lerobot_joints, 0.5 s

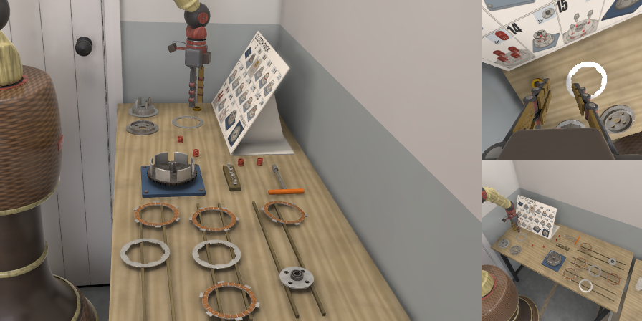R joints -26 32 31 80 -1 38 41, 590 274 880, -1 -1 -100, -25 -97 2, 45. Torso joints 279. Base. Camera 556 -1539 1544, 10 89 -44, 99 -8 6
{"j1.pos": -26.2, "j2.pos": 32.2, "j3.pos": 30.5, "j4.pos": 79.9, "j5.pos": -0.6, "j6.pos": 37.9, "j7.pos": 41.0, "grip.pos": 34, "t1.pos": 278.9, "forward.pos": 0.0, "left.pos": 0.0, "turn_left.pos": 0.0}

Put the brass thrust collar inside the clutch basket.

{"j1.pos": -29.9, "j2.pos": 36.2, "j3.pos": 28.8, "j4.pos": 75.1, "j5.pos": 0.3, "j6.pos": 39.6, "j7.pos": 42.6, "grip.pos": 34, "t1.pos": 279.0, "forward.pos": 0.0, "left.pos": 0.0, "turn_left.pos": 0.0}
